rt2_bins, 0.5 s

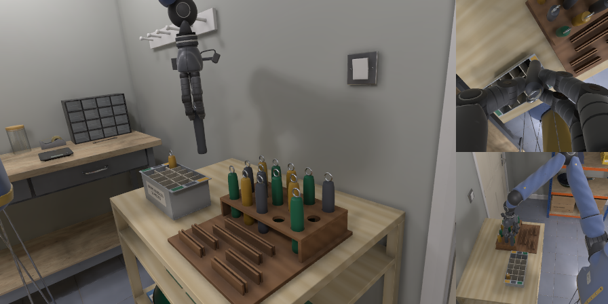R 604 -446 321, 5 3 -100, -75 -66 -6, 14, tips 0 -18 176, 15 18 178, -15 19 178. Base. Camera 67 -1084 432, 68 67 -28, 68 -73 -10

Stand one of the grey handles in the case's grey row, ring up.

0 124 222 102 128 128 128 255 128 128 128 128 128 128 128 128 128 128 128 128
